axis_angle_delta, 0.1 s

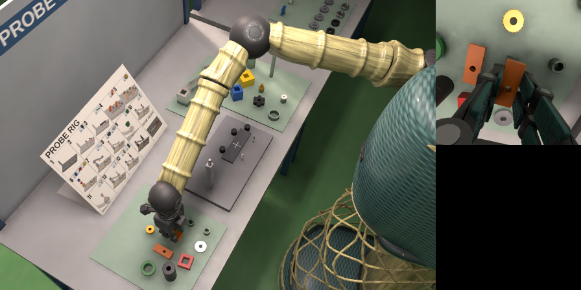R 675 295 63, 0 0 -100, -19 -98 0, 24. Base. Camera 401 727 1281, 16 -53 -83, -95 -31 1

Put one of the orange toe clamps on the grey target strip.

position: -0.2 -0.9 5.5; rotation: -0.48 0.87 0.08 0.2; gripper: 1.0
base: 0.0 0.0 0.0
